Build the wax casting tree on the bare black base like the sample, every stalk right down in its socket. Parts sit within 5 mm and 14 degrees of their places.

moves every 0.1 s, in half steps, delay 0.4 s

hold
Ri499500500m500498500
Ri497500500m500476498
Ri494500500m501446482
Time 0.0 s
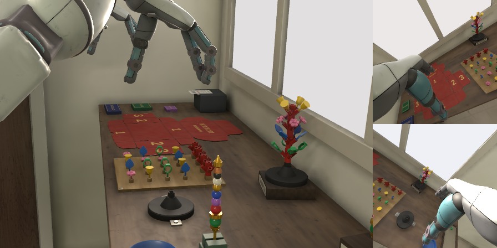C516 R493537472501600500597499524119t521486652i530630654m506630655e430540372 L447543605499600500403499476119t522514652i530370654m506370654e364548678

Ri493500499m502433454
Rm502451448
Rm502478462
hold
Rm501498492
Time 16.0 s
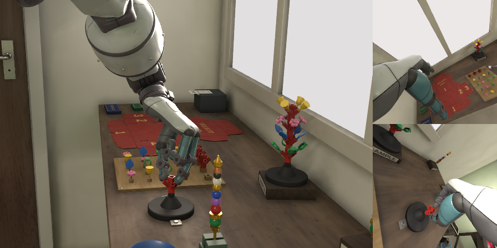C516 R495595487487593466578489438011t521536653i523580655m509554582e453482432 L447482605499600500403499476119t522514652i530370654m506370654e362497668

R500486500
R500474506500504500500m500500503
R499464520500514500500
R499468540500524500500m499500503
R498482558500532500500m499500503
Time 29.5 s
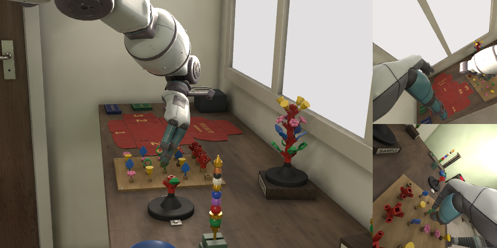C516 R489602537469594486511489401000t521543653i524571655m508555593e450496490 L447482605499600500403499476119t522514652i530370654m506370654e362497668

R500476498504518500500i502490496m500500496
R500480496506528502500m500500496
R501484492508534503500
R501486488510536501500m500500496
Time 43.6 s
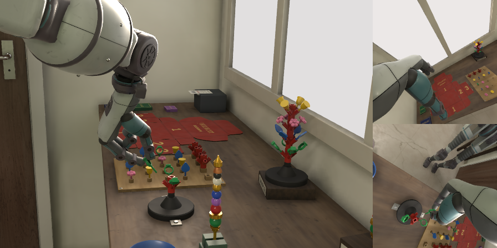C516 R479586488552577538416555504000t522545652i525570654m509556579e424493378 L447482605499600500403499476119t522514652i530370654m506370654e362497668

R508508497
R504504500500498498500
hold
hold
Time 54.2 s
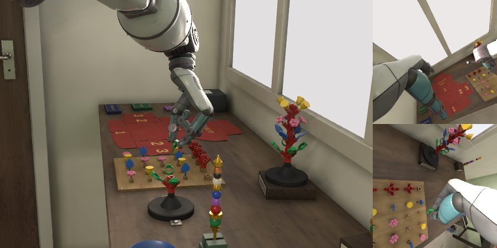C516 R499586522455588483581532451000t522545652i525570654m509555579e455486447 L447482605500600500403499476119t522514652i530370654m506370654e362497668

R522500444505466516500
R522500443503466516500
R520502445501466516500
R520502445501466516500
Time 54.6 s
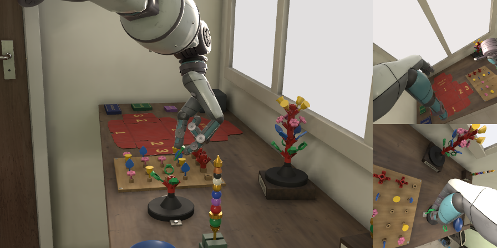C516 R503587510451583474586543473000t522545652i525570654m509555579e454487437 L447482605500600500403499476119t522514652i530370654m506370654e362497668

R518502451499468514500
R515502457499474512500
R508504469499482510500
R499508480500490506500
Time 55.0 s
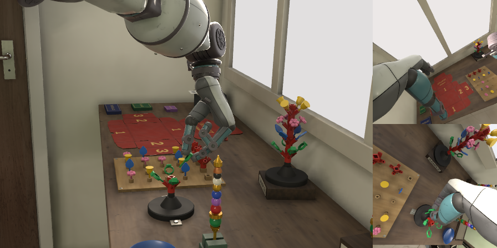C516 R508587498449577462584554495000t522545652i525570654m509555579e452487431 L447482605500600500403499476119t522514652i530370654m506370654e362497668

R495508492500494502500
hold
hold
R500500500
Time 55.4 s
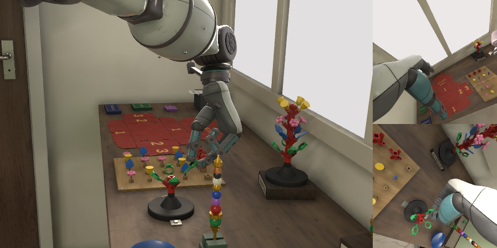C516 R510587490449573455580560507000t522545652i525570654m509555579e452488428 L447482605499600500403499476119t522514652i530370654m506370654e362497668

hold
R500502498498500500500
R498504498498502498500
R496506498498502498500
R494508498
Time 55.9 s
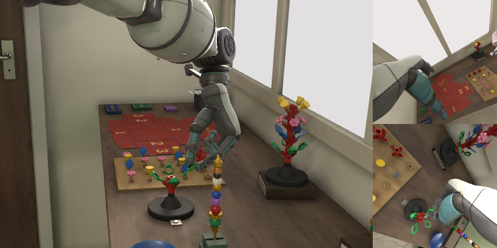C516 R509588490450573454580560507000t522545652i525570654m509555579e451488427 L447482605499600500403499476119t522514652i530370654m506370654e362497668

R494508498
R494506500
R496504500
R496504500
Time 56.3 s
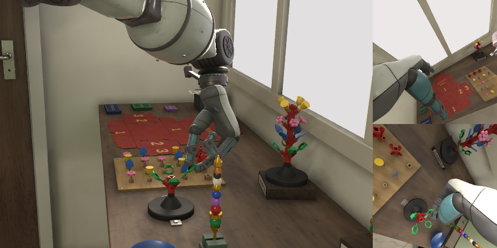C516 R508589490450573453581559506000t522545652i525570654m509555579e451489427 L447482605499600500403499476119t522514652i530370654m506370654e362497668

R496504498
R496506498
R494506498
R494508500
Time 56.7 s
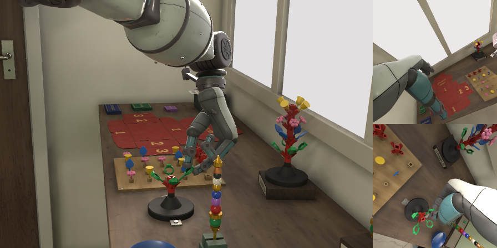C516 R507590489450573453581559506000t522545652i525570654m509555579e451489427 L447482605499600500403499476119t522514652i530370654m506370654e362497668

R494506500
hold
hold
hold
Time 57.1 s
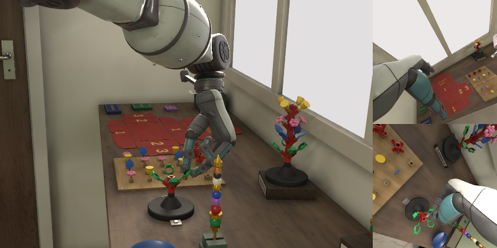C516 R506591489450573453581559506000t522545652i525570654m509555579e451489426 L447482605499600500403499476119t522514652i530370654m506370654e362497668

Rt502507498i501494498
Rt500502500i500498500
Rt500499500i500501500
hold
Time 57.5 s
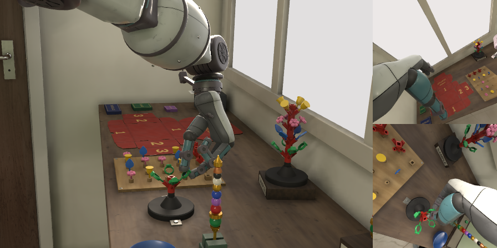C516 R506592489450573453581559506000t522545652i525570654m509555579e451490426 L447482605499600500403499476119t522514652i530370654m506370654e362497668

R500502500t500499500
Rt500499500i500501500
Rt500497500i499503500
Rt500492500i499508500m500498504
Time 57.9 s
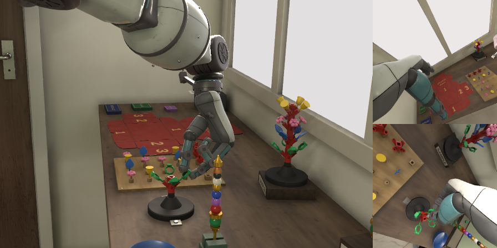C516 R506592489450573453581559506000t521543653i525572655m509555579e451490426 L447482605499600500403499476119t522514652i530370654m506370654e362497668

Rt500493500m500499509
Ri499506500m500501507
Rm500500504
Rm500500503
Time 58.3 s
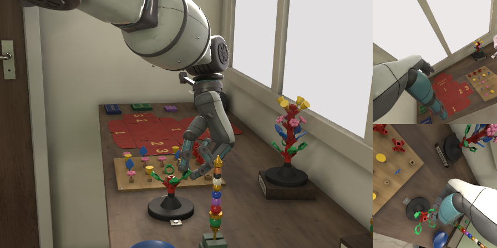C516 R506592489450573453581559506004t521540653i524575654m509555580e451490426 L447482605499600500403499476119t522514652i530370654m506370654e362497668

R502498500m499500503
R508490503
R516482507500502498500m500500503
R521478518500508494500m500500503
R524478530501514488500
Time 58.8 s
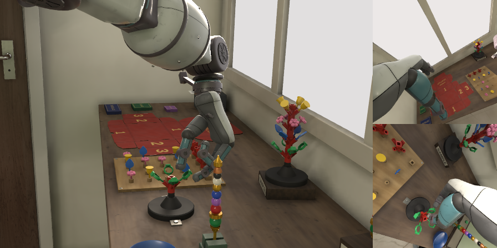C516 R506592489450573453581559506012t521535653i523581654m509554588e451490426 L447482605499600500403499476119t522514652i530370654m506370654e362497668

R519482548501520480500m500500502
R511488561502524474500
R507496567502526472500e509490539
R507500569500528472500
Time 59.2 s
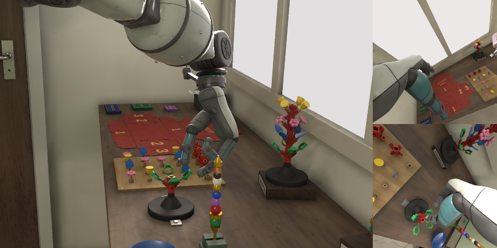C516 R509589491450575456582557503012t521535653i523581654m509554591e452488429 L447482605499600500403499476119t522514652i530370654m506370654e362497668

R505500569500528472500
R503502570498528472500
R501502568496528474500
R501506570494526473500
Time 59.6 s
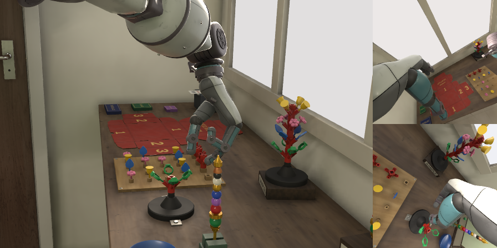C516 R512587504458584465590541488012t521535653i523581654m509554593e454486437 L447482605499600500403499476119t522514652i530370654m506370654e362497668

R501508570492526473500
R501510572492526473500
R501512570490528473500
R501516568488528475500
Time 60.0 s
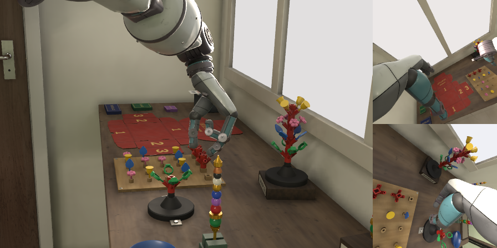C516 R513587519468590472592523469012t521535653i523581654m509554593e455488450 L447482605499600500403499476119t522514652i530370654m506370654e362497668

R501526562488526477500
R500536550490522479500
R500544528493514485500
R501542508
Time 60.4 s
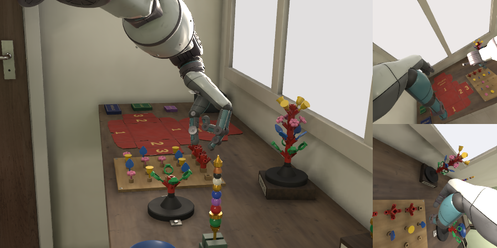C516 R514590534480594472586503450012t521535653i523581654m509554593e454492470 L447482605499600500403499476119t522514652i530370654m506370654e362497668

R502534498
R500524498
R498512500
hold
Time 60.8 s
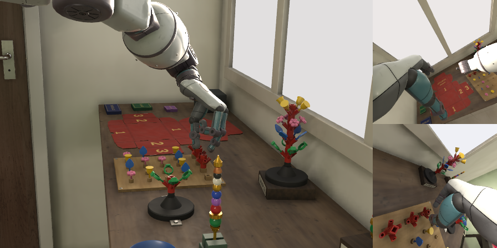C516 R514597543487594468578490438012t521535653i523581654m509554593e451500484 L447482606499600500403499476119t522514652i530370654m506370654e362497668

hold
hold
hold
Rt500503501i500497501
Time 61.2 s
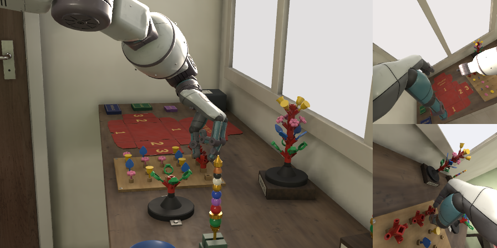C516 R514601542487594468578490439012t521535653i523581654m509554593e451502485 L447482605499600500403499476119t522514652i530370654m506370654e362497668

hold
Rt500504500i500496500
Rt500505500i501494500
Rt500505500i501493500
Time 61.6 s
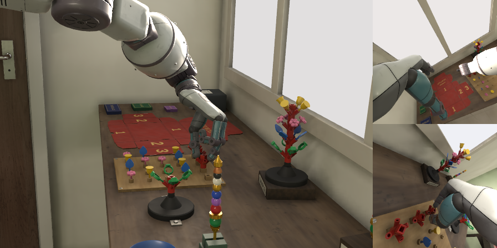C516 R515601542487594468578490439012t521535653i523581654m509554593e451502485 L447482605499600500403499476119t522514652i530370654m506370654e362497668

Rt500504500
Rt500505500i501495500
Rt500506499i500499499
Rt500506499
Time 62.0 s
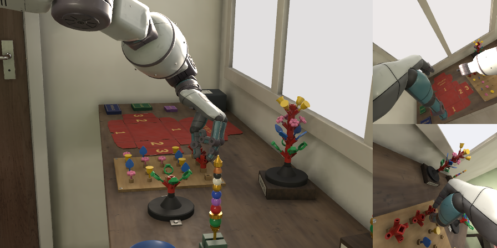C516 R514601542487594468578490439005t521540653i524575655m509554593e451502485 L447482605499600500403499476119t522514652i530370654m506370654e362497668

Rt501504498i501493498
Rt501507498i502487497m500500497
Rt502511496i503483495m500499496
Rt501513496
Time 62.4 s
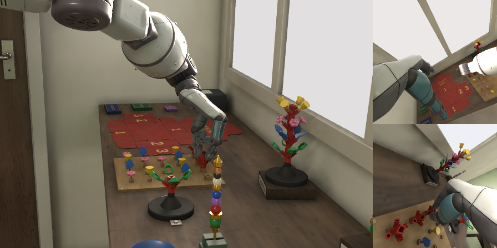C516 R514601542487594468578490439000t521543654i524573656m509554593e451502485 L447482605499600500403499476119t522514652i530370654m506370654e362497668

R500500500i502486495m500500496
R500492500m500500496
R500480500500502500500m500500496
R498462494500508500500m500500496
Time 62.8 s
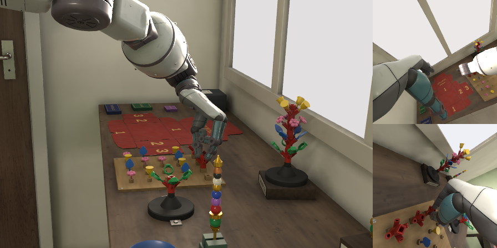C516 R515601542487594468578490439000t521543653i524571655m509554590e451502485 L447482605499600500403499476119t522514652i530370654m506370654e362497668

R493454481500514500500
R485454457500520500500i502487496m500500496
R479460434500528502500
R476464420500532502500m500501497
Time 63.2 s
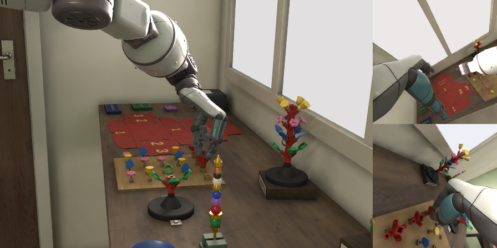C516 R515598542487594468578490438000t521543653i524571655m509554585e451499484 L447482605499600500403499476119t522514652i530370654m506370654e362497668

R474468416498534502500e511466437
R474472412498534502500e509458438
R472472414498534502500m500501499e506450440
R472472412500534502500e505456438
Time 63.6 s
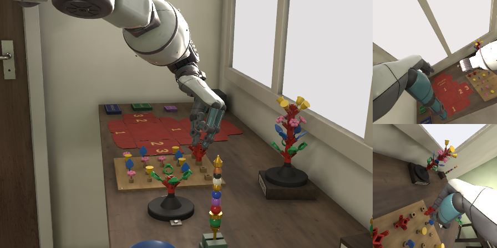C516 R511589532482594471567490426000t521543653i524571655m509554581e454494472 L447482605500600500403499476119t522514652i530370654m506370654e362497668

R470474412500534502500e501466430
R473476412500534502500e497462434
R472480416498532502500e496462442
R478482424498528502500e494470443
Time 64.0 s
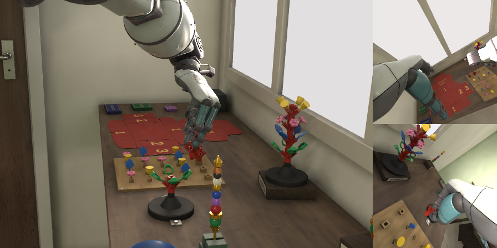C516 R505583515477594476547490413000t521543653i524571656m509555579e456485459 L447482605500600500403499476119t522514652i530370654m506370654e362497668

R479488434500524502500
R484492447500520502500
R489498459500516502500
R492510477498510502500
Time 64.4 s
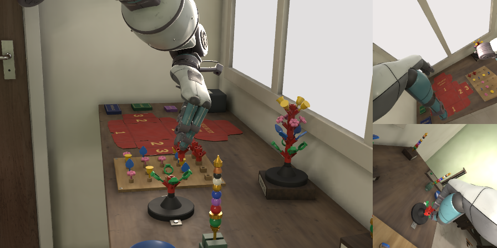C516 R499578497472594482526490404000t521543653i524571656m509556579e455477445 L447482605500600500403500476119t522514652i530370654m506370654e362497668

R497514492
hold
hold
hold
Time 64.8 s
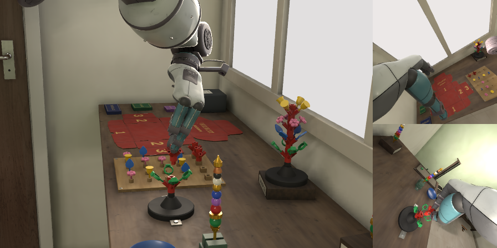C516 R496578487469594487513490401000t521543653i524571656m509556579e454477437 L447482605500600500403499476119t522514652i530370654m506370654e362497668

R500500500
R500502500
R500504500
R500508500500502500500
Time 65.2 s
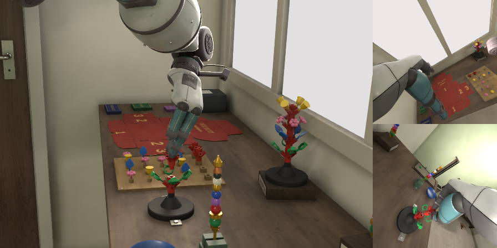C516 R496579487469594486512489401000t521543653i524571656m509556579e454478438 L447482605499600500403499476119t522514652i530370654m506370654e362497668

R500508500
R498508500500502498500
R498508500
R498510500
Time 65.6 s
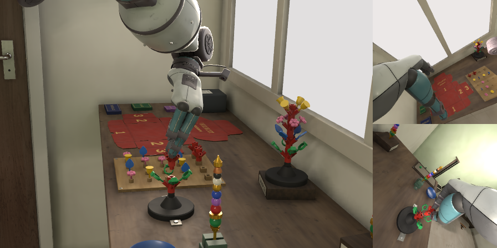C516 R496579487469594486512489401000t521543653i524571656m509556579e454478438 L447482605499600500403499476119t522514652i530370654m506370654e362497668

R500510500
R500510500t502512496
R500508500
R500506500
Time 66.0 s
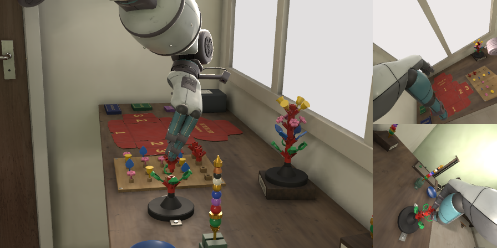C516 R495581487469594486511489401000t521543653i524571656m509556579e454479438 L447482605499600500403499476119t522514652i530370654m506370654e362497668

R500506500
R500506500
R500508500
R502508500
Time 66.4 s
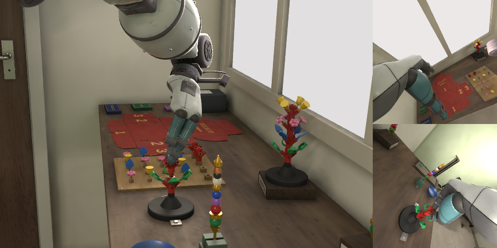C516 R495583487469594486511489401000t521543653i524571655m509556579e454481438 L447482605499600500403499476119t522514652i530370654m506370654e362497668

R500510500
R500510502
hold
R500502500
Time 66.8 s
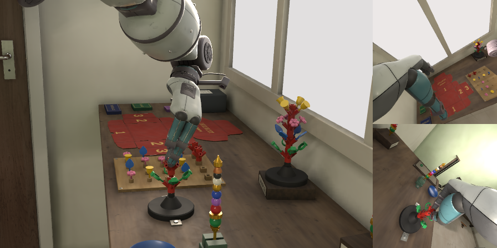C516 R495585487469594486511489401000t521543653i524571655m509556579e454481439 L447482605500600500403499476119t522514652i530370654m506370654e362497668

hold
hold
Rt502509498i502490497
Rt500502499i500497499
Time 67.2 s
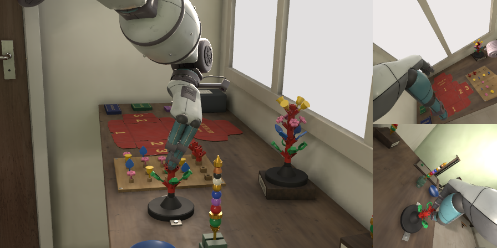C516 R495586487469594486511489401000t521543653i524571656m509556579e454482439 L447482605500600500403499476119t522514652i530370654m506370654e362497668

Rt500499500i500501500
hold
Rt500499500i500501500
Ri500501500
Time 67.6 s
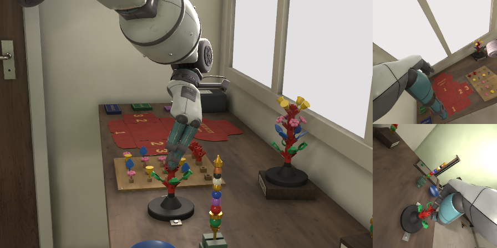C516 R495586487469594486511489401000t521543653i524571656m509556579e454482439 L447482605499600500403499476119t522514652i530370654m506370654e362497668

Rt500496500i499504500
Rt501492500i499510499m500500502
Rt501489500m500501505
Rt501490500i499505499m500499505
Ri500501500m500499509
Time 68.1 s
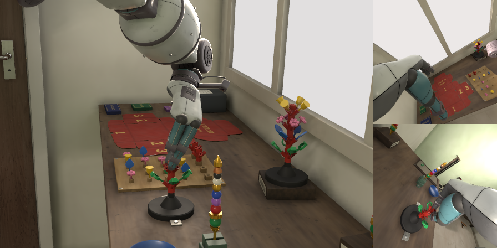C516 R495586487469594486511489401003t521541653i524573656m509556579e454482439 L447482605499600500403499476119t522514652i530370654m506370654e362497668

Rm500499506
Rt500502500m500501505
Rt500505500m500500503
Rt500506500m500500503
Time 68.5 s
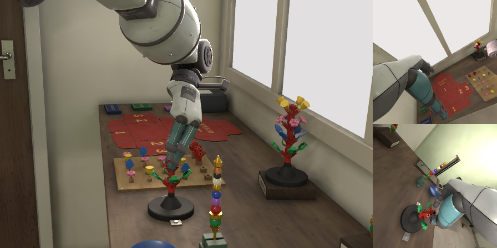C516 R495586487469594486511489401018t521530653i523582655m509555584e454482439 L447482605499600500403499476119t522514652i530370654m506370654e362497668

hold
Rm500500502
hold
R500498500
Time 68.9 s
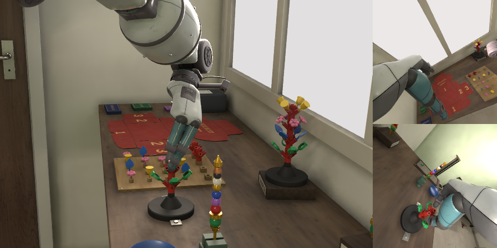C516 R495586487469594486511489401016t522532653i523581655m509555591e454482439 L447482605499600500403499476119t522514652i530370654m506370654e362497668

R500488500
R500478504
R503472518
R507476541498502500500
R513494569
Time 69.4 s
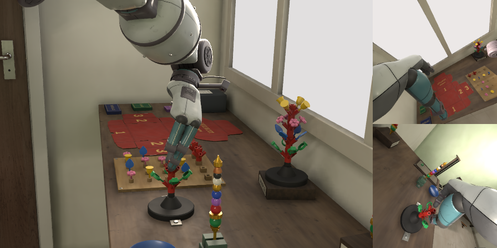C516 R495586487469594486511489401013t522535653i523581655m509555593e454482439 L447482605499600500403499476119t522514652i530370654m506370654e362497668

R517514592498502500500
R518530604496502500500
R520534606496502500500
R518538602498502500500
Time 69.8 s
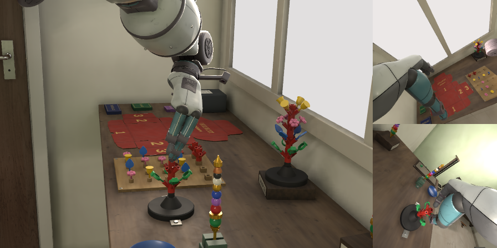C516 R496581492470594486510489401013t522535653i523581655m509555593e455481445 L447481605500600500403500476119t522514652i530370654m506370654e362497668

R517542592498502498500
R513550573498502498500
R510554555498502498500
R506552529
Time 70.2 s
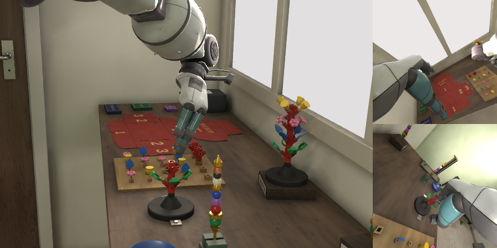C516 R500587514468594485509487401013t522535653i523581655m509555593e455491470 L447482605499600500403499476119t522514652i530370654m506370654e362497668

R503548508
R502536496
R500524498
R500512498
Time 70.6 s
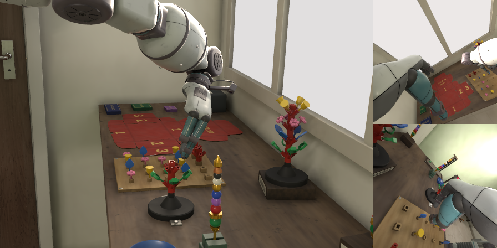C516 R502597528468593484507485401013t522535653i523581655m509555593e450502487 L447482605499600500403499476119t522514652i530370654m506370654e362497668

hold
hold
hold
Ri500498500
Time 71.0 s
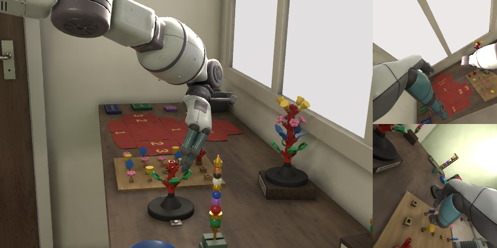C516 R503603528469594484507485401013t522535653i523581655m509555593e449506489 L447482605500600500403499476119t522514652i530370654m506370654e362497668

Rt500504500i500496500
Ri500495500
Ri501495500
Rt500503500i501495500
Rt500503500i501495500
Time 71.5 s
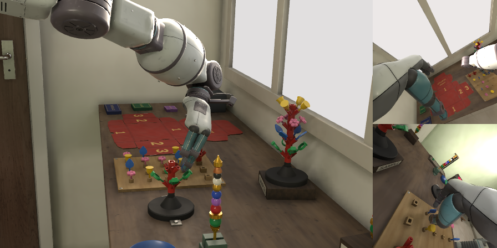C516 R503604528469594484507485401012t522535653i523580655m509555593e449506489 L447482605499600500403499476119t522514652i530370654m506370654e362497668

Ri500495500
Rt499503500i500495500
Rt499503500i500495500
Rt500504500i501495500
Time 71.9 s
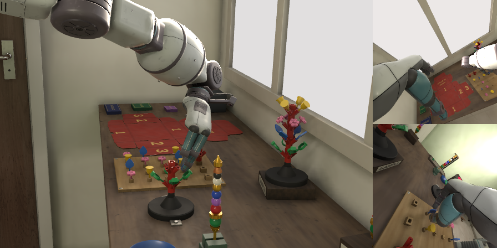C516 R503604528469594484507485401005t522540653i524574655m509555593e449506489 L447482605499600500403499476119t522514652i530370654m506370654e362497668

Rt500504500i500496500
Rt500504500i500497500
R500498500t500504500
R500490500t501502499i501495498m500500499
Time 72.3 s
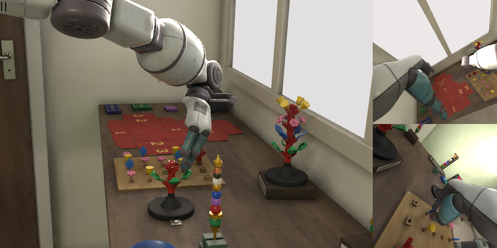C516 R503604528469594484507485401000t521543653i524568655m509555593e449506489 L447482605499600500403499476119t522514652i530370654m506370654e362497668

R500478500502498500500t501506498i502491497m500500496
R500464500506494500500t501510496i502487495
R500454494512488503500i502489496m500500496e517446455
R501448480518480505500t501511496m500500496
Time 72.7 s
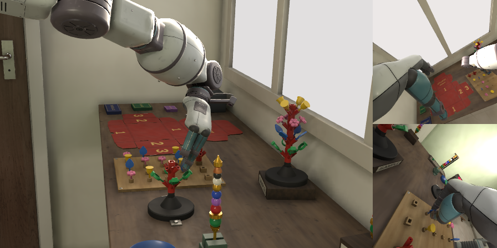C516 R503603528469594484507485401000t521546653i525567656m509555593e449505489 L447482605499600500403499476119t522514652i530370654m506370654e362497668

R503448464521476508500m500500496
R504460448523474510500t501510497m500500496
R507468438523474512500m500500496
R509472434523474512500
